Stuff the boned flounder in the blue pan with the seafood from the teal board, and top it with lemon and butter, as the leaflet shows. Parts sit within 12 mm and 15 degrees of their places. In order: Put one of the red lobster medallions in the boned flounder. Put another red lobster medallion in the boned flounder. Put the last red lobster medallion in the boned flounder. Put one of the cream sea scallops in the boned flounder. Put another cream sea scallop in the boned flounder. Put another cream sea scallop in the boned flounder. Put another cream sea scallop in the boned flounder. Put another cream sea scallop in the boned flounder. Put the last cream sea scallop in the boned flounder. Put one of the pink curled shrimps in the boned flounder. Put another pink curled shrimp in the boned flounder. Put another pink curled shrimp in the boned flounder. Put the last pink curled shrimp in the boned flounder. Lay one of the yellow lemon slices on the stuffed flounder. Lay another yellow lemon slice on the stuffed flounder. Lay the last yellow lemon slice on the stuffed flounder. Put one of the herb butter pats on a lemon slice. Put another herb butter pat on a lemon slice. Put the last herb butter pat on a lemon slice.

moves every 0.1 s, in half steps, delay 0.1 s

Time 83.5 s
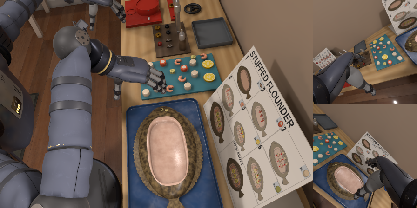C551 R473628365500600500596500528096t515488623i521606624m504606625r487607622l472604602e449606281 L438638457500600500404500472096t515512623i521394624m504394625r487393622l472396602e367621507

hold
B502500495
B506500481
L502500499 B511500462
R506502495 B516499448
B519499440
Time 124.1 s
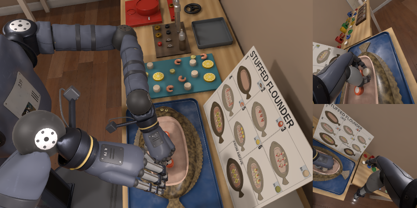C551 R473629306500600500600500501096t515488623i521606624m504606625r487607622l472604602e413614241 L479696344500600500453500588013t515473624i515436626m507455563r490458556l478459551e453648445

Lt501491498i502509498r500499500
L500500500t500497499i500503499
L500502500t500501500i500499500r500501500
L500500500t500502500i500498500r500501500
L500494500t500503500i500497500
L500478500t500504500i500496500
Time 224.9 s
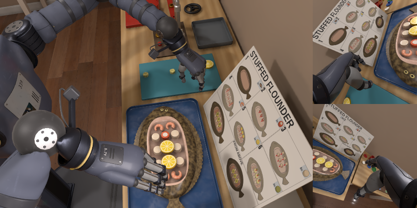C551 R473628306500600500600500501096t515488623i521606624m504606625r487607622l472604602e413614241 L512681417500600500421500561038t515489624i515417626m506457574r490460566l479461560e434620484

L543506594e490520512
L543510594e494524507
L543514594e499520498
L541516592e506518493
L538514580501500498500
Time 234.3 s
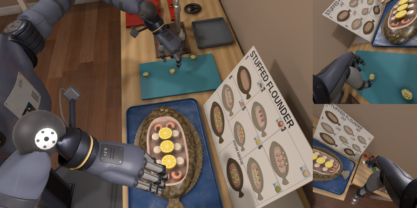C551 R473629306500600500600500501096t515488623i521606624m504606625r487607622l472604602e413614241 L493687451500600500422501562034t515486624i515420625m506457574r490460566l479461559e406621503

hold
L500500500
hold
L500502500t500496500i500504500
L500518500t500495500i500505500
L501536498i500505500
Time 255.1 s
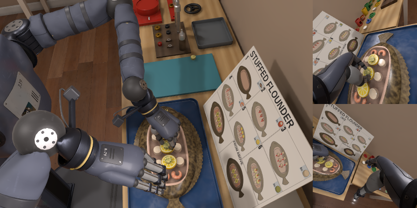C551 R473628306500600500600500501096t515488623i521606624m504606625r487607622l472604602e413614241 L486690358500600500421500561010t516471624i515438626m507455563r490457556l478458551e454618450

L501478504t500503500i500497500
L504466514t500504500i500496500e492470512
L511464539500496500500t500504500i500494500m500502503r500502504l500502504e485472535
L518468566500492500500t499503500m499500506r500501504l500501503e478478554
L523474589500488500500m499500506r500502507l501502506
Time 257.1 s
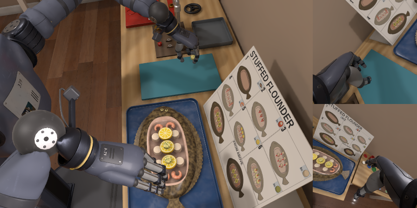C551 R473628306500600500600500501096t515488623i521606624m504606625r487607622l472604602e413613241 L510682448500600500403500526019t515477624i515429626m506456574r490459566l479460559e420616496

L525518591500486500500
L521520577502488501500
L515518553502490499500
L510516530501494498500
L504510514
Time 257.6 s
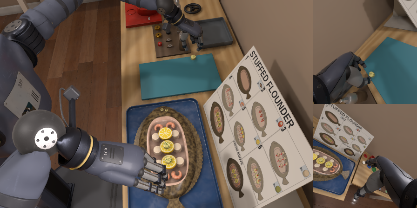C551 R473628306500600500600500501096t515488623i521606624m504606625r487607622l472604602e413614241 L516687470500600500401500515019t515477624i515429626m506456574r490459566l479460559e418620497

hold
hold
hold
L501520498
L501540498e512506493
L501544498
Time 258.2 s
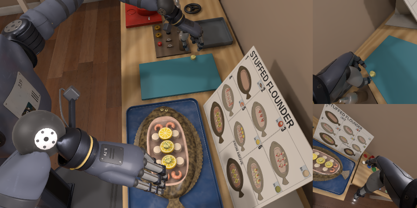C551 R473628306500600500600500501096t515488623i521606624m504606625r487607622l472604602e413614241 L516690472500600500401500514019t515477624i515429626m506456574r490459566l479460559e418621497

L501536498
L500526500
L500514500
L500508500
L500502500
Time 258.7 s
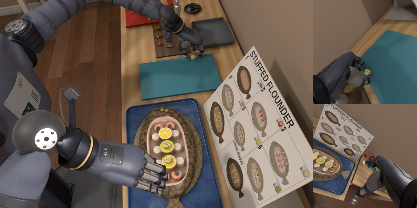C551 R473629306500600500600500501096t515488623i521606624m504606625r487607622l472604602e413613241 L516699472500600500401500514019t515477624i515429626m506456574r490459566l479460559e420623496

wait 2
Lt500495500i500506500
hold
Lt500495500i500506500
Lt499496500i500506500
Lt499496500i500506500
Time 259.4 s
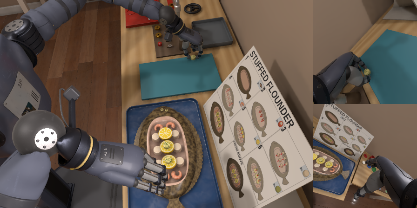C551 R473628306500600500600500501096t515488623i521606624m504606625r487607622l472604602e413613241 L516699472500600500401500514012t515472624i515435626m506456574r490459566l479460559e420623496

Lt500499500i500503499
Lt501495498i501506497m500500499r500500499l500500499
Lt502490497i502510497m500500497r500500497l500500497
L500494500t502488497i502510497
L500484500t501488497i501510497m500500497r500500497l501500498
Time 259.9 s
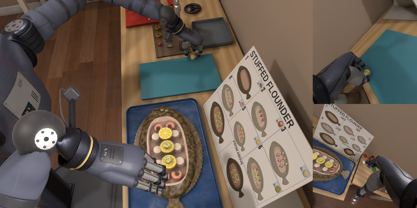C551 R473628306500600500600500501096t515488623i521606624m504606625r487607622l472604602e413613241 L516699472500600500401500514009t515471624i516438625m506456573r490459564l479460558e420623496

L498470493i501511497m500500497r500500497l501499498
L491458481m500500497l500500498
L485452460m500500497r500500497l500500498
L478458435499500502500
L473464415m500500497r500499497l500499498e506474493
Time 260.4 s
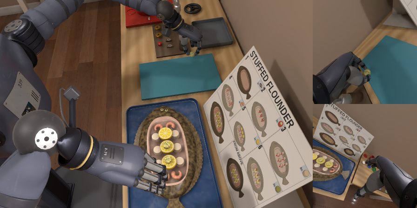C551 R473628306500600500600500501096t515488623i521606624m504606625r487607622l472604602e413613241 L515690467501600500401501514009t516471624i515439626m507456568r490460560l479460554e418620497

L472470406
L469476403m500500497l500499498
L467482402r499499498
L467486400
L467488400e536484471
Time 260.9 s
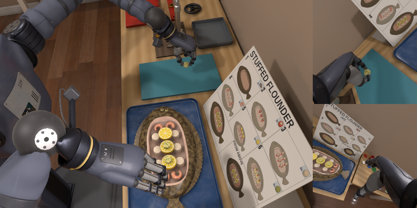C551 R473629306500600500600500501096t515488623i521606624m504606625r487607622l472604602e413614241 L508683445500600500401500514009t516471624i515439626m507456564r490459557l479459552e421615495

L467490400e539482466
L467490400500502500500e544484459
L467492400
L467492400
L467496400
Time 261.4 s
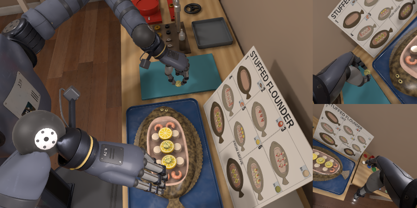C551 R473628306500600500600500501096t515488623i521606624m504606625r487607622l472604602e413613241 L498680414500600500401500514009t516471624i515439626m507456564r490458556l478459551e432612485

L467498400e552492432
L467502400e549488427
L467502400e547490420
L470504405
L473508417
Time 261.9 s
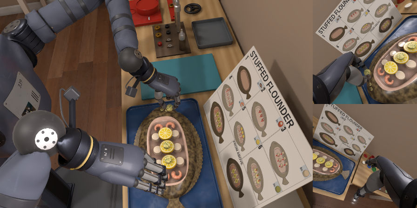C551 R473629306500600500600500501096t515488623i521606624m504606625r487607622l472604602e413614241 L490680390500600500401500514009t516471624i515439626m507456564r490458556l478459551e446609467

L479514439
L487516461
L494512479
hold
L498500499500502500500
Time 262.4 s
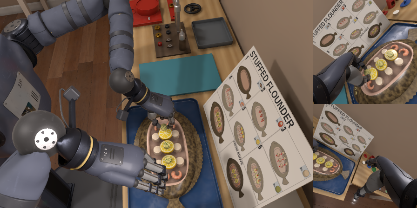C551 R473629306500600500600500501096t515488623i521606624m504606625r487607622l472604602e413613241 L485683372500600500401500514009t516471624i515439626m507456564r490458556l478459551e452612453

hold
hold
L502512501
L504524501
L502528501e503512497
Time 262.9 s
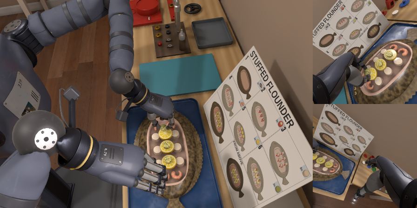C551 R473628306500600500600500501096t515488623i521606624m504606625r487607622l472604602e413613241 L485684372500600500401500515009t516471624i515439626m507456564r490458556l478459551e453613453

L500524500e502510499
L500516500e502510501
L500510500e501502496
L500506500e501500498
hold
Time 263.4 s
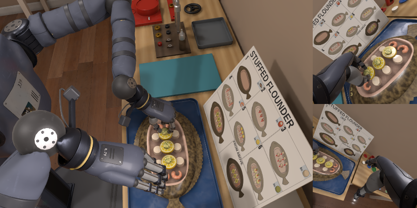C551 R473629306500600500600500501096t515488623i521606624m504606625r487607622l472604602e413613241 L485689372500600500401500515009t516471624i515439626m507456564r490458556l478459551e453615452

hold
hold
Lt500494499i501506499
L500502500t500499500i500501500
L500500500t500502500i500499500
L500494500t500503500i500497500
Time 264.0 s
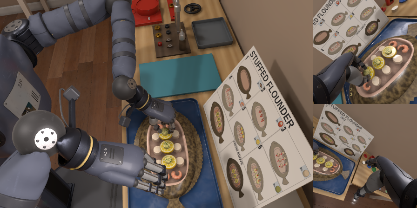C551 R473628306500600500600500501096t515488623i521606624m504606625r487607622l472604602e413614241 L485690371500600500401500515010t515471624i515438626m507456564r490458556l478459551e453615452

L500480500t500503500i500496500
L498464501t500507500i500491500m500500502r500501502l500501502
L493448504t500513500i500485499m500501505r500501506l501503503
L488434507t500510500m500500506r500501505l500501505e488458513
L478420510m500500506l500501503e482446518
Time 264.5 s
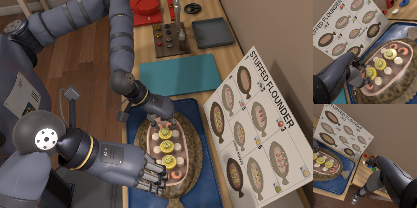C551 R473629306500600500600500501096t515488623i521606624m504606625r487607622l472604602e413614241 L484683372500600500401500515024t515480625i515427626m507456566r490459559l478460553e452612454

L471414514m500500505r500500502e478448525
L471420514m500500504r500500502l501500502e478456525
L475434513500500500500r500500502e479464521
L483452509r500500502e483472514
L488468507r500500502l500500502
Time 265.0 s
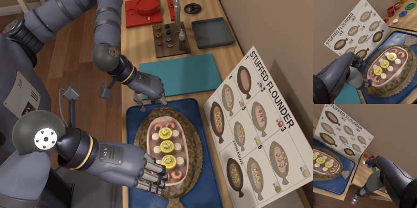C551 R473629306500600500600500501096t515488623i521606624m504606625r487607622l472604602e413613241 L478661375501600500401501515033t515486624i515420625m507456574r490460563l479461557e447599459

L495484503r500500502
hold
L500500500
hold
hold
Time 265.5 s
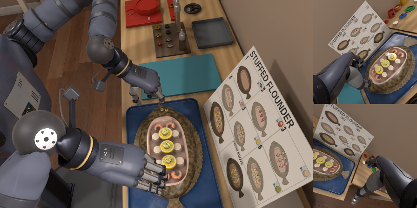C551 R473628306500600500600500501096t515488623i521606624m504606625r487607622l472604602e413614241 L476657376500600500401500515033t515486624i515420625m507456574r490460566l478461559e445597460

hold
hold
hold
hold
hold
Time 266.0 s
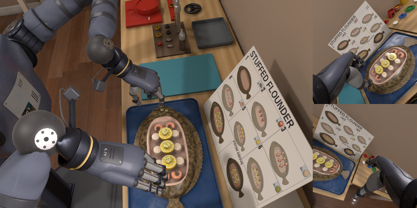C551 R473628306500600500600500501096t515488623i521606624m504606625r487607622l472604602e413614241 L476657376500600500401500515033t515486624i515420625m507456574r490460566l478461559e445597460

done
